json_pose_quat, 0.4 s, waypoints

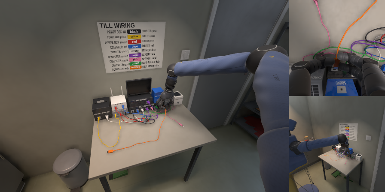R 858 -428 878, 13 6 -99, -1 100 6, 7, tips 0 -17 159, 15 10 161, -15 15 160. Base. Head -17 32. Camera 142 -33 1501, 81 -24 -54, -29 -96 0
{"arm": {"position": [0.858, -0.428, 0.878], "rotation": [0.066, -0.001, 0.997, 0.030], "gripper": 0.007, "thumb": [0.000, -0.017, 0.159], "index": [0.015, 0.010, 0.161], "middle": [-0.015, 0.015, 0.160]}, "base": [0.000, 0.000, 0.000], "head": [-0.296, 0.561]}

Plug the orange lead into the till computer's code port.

{"arm": {"position": [0.877, -0.431, 0.837], "rotation": [0.078, 0.002, 0.994, 0.077], "gripper": 0.000, "thumb": [0.000, -0.002, 0.149], "index": [0.015, -0.004, 0.152], "middle": [-0.015, 0.002, 0.153]}}
